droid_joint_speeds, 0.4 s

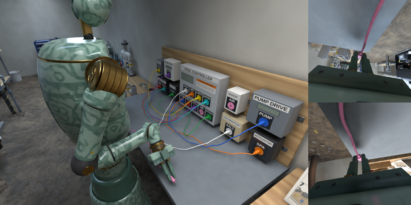R joints -28 2 -9 125 -9 -116 127, 206 -351 43, 7 -70 -71, 99 11 -1, 12. L joints -29 18 7 125 10 -111 125, 207 475 54, 5 71 -70, -100 8 1, 12. Torso joints 402. Base. Camera -37 -734 655, 38 79 -48, 89 -46 -6

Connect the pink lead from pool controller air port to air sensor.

[0.09, 0.14, -0.15, 0.31, 0.12, -0.12, -0.38, 1.00, 0.17, -0.09, -0.36, 0.46, -0.03, -0.34, -0.24, 1.00, -0.001, 0.000, 0.000, 0.000]
